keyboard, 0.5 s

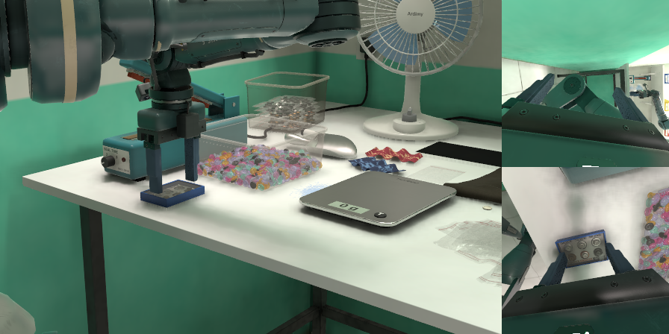R -125 346 1123, 0 100 0, 62 0 79, 72. L -748 613 655, 27 18 94, 41 -91 6, 110. Base. Camera 1125, 0 28 96, 100 0 0

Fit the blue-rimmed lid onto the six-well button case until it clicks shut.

R> f17
